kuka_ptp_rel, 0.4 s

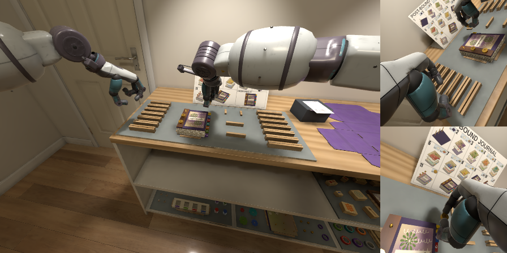R joints 139 21 -101 92 -118 83 -88, 866 33 92, 4 -1 -100, 95 -30 4, 5, tips 24 39 133, 27 73 136, 9 56 79. L joints 148 72 -104 108 94 -58 7, 741 354 135, 0 1 -100, -87 49 0, 16, tips 24 -32 134, 26 -83 135, 9 -54 93. Torso joints 272. Base. Camera 265 16 414, 78 15 -61, 18 -98 0

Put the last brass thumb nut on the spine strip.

R: PTP_REL {A1 -0.69, A2 -8.12, A3 0.79, A4 -3.07, A5 0.75, A6 4.78, A7 7.16}
R: GRIP(0.0)
L: PTP_REL {A1 0.98, A2 0.54, A3 -0.75, A4 -4.69, A5 9.60, A6 -1.52, A7 -16.28}
L: GRIP(15.8)
SET_torso({t1 -0.9})
